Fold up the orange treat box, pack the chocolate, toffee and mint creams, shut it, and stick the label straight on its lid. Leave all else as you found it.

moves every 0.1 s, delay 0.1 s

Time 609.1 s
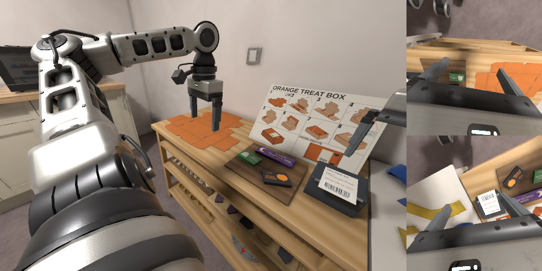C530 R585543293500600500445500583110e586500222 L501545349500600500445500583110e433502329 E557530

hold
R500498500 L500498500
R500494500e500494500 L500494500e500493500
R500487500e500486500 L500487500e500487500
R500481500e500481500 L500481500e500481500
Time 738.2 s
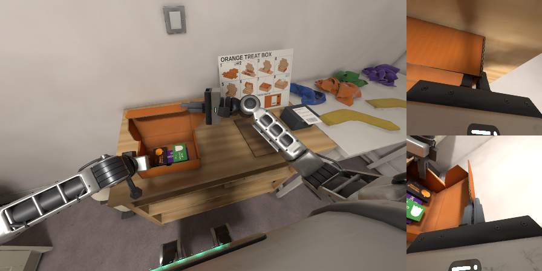C550 R482572343401507512495402521002e581588283 L439620317488582556402500479009e390570242 E485550

R500508501532500507500
R500508502529500506500
R500506502522500505500
R500501501501500500500
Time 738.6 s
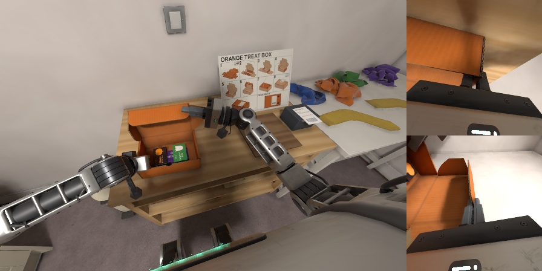C550 R482575343401491512506403475002e572595276 L440620317488582556402500479009e390570242 E485550

R500496500480500496500
R500494501471500494500
R500493501469500493500
R500493501468500493500
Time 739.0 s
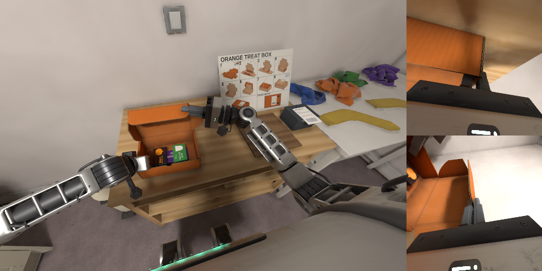C550 R482574343401497513502400492002e576593278 L439620317488582556402500479009e390570242 E485550

R500494501470500494500e517480521
R500496501482500496500
hold
R500500500498500500500
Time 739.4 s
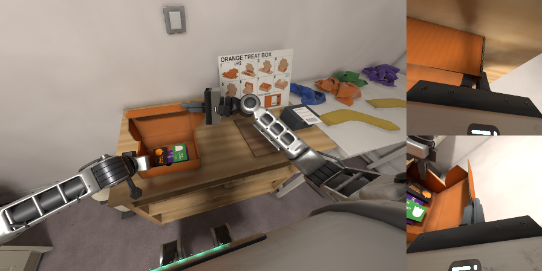C550 R482571343401511512493405532002e583585286 L439620317488582556402500479009e390570241 E485550

hold
hold
R500501501500500500523
hold
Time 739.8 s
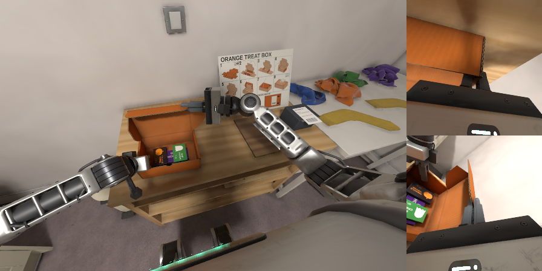C550 R482571343401511512493406533002e583585286 L439620317488582556402500479009e390570241 E485550

hold
hold
R502500501
R518500505497499500500
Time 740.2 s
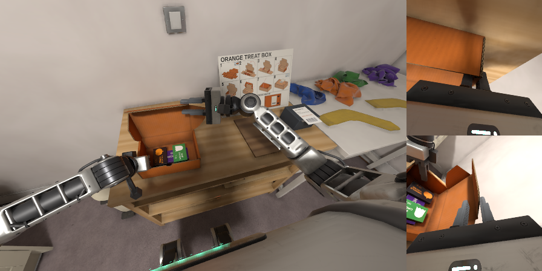C550 R482571343401511512493406532025e583585286 L439620317488582556402500479009e390570241 E485550

R534500510495498498500
R539501515500491493500
R535502519507482488500
R533504522512476486500
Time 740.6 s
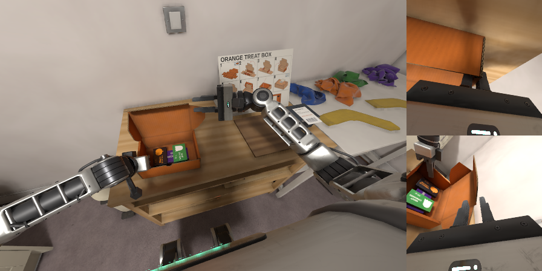C550 R496571348402519502483407532025e588579291 L439620317488582556402500479009e390570242 E485550

R530510523515475485500
R522528524519481487500
R513543522521487491500
R506533514514493495500
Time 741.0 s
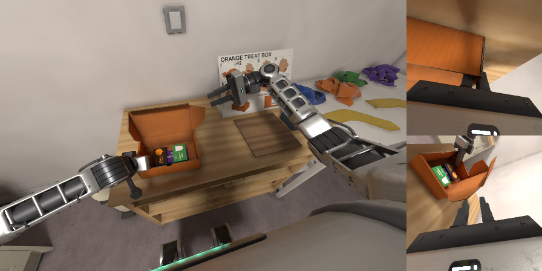C550 R508580358410540480460409500025e581570303 L439620317488582556402500479009e390570241 E485550

R501513505
hold
hold
R496524500501501495475
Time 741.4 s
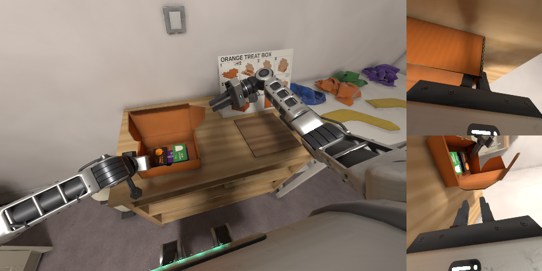C550 R509585360412544480457410490025e580570304 L439620317488582556402500479009e390570241 E485550

R490545498502501491500
R480540495501500493500
R474522493501500496500
R475509488503501497500
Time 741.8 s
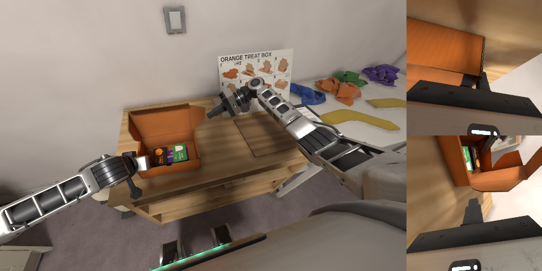C550 R503599359416552481450414489000e576574303 L439620317488582556402500479009e390570241 E485550

R482502484505502497500
R493498480508504496500
R499498475511506494500
R498497474515508494500e532502477
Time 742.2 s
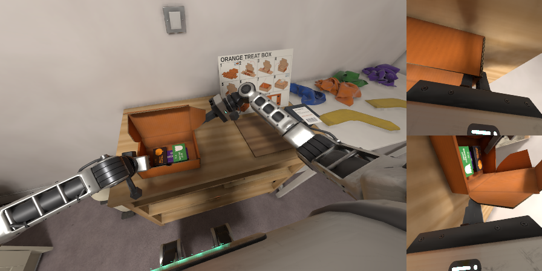C550 R497600353418557488445418484000e580576298 L439620317488582556402500479009e390570241 E485550

R492497474517508495500
R484496476519508497500
R479494481521509499500
R474493488520509498500
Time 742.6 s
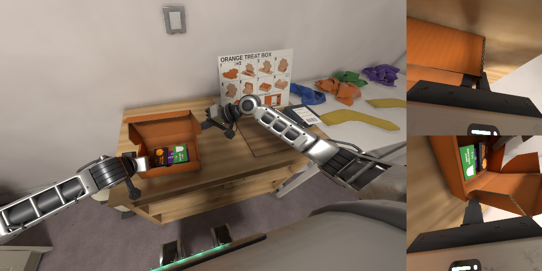C550 R493599342424562519435430470000e591579287 L440620317490581557402501481009e389570241 E485550

R471494495518509496500
R470496505516508494500
R473499514514508494500
R480500518509505496500
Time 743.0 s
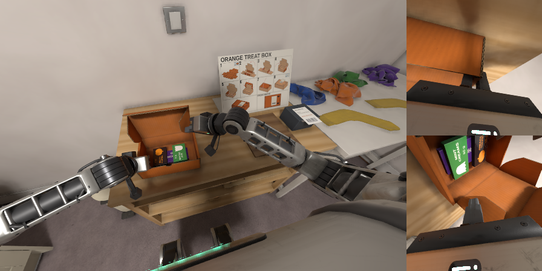C550 R483596340431559542428442463000e583585287 L439620317488582556402500478009e389570241 E485550

R488501518503502498500
R493500517
R495500515
R497500510
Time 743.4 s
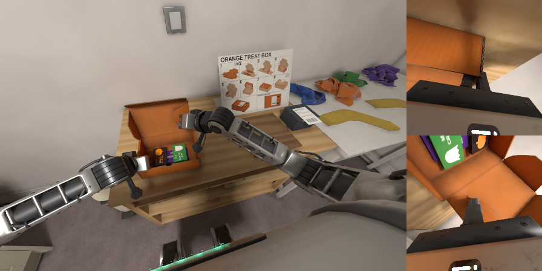C550 R477596348435558549424447462000e573586290 L439620317487582556402500478009e390570241 E485550

hold
hold
hold
hold
hold
